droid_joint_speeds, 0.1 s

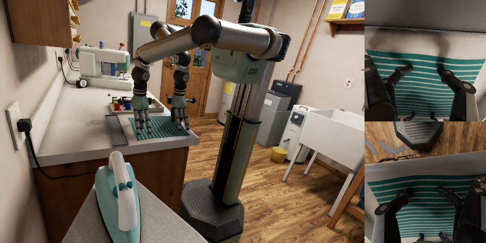R joints 94 2 -112 107 -68 -3 104, 387 38 18, 1 0 -100, 2 100 0, 50, tips 0 -35 145, 23 98 133, 0 33 146, -23 102 130. L joints 94 8 -117 75 -65 11 -112, 578 42 17, 0 -1 -100, -1 -100 1, 50, tips 0 35 144, 23 -103 129, 0 -33 145, -23 -103 129. Torso joints 824. Base. Camera 771 838 391, -43 -82 -38, -90 42 12

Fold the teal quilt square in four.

[0.00, 0.00, 0.00, 0.00, 0.00, 0.01, 0.00, 0.60, 0.000, 0.000, 0.000, 0.000, 0.000, 0.000, 0.000, 0.000, 0.000, 0.000, 0.000, 0.000, 0.06, 0.03, 0.03, 0.06, -0.04, 0.02, 0.03, 0.60, 0.000, 0.000, 0.000, 0.000, 0.000, 0.000, 0.000, 0.000, 0.000, 0.000, 0.000, 0.000, -0.002, 0.000, 0.000, 0.00]
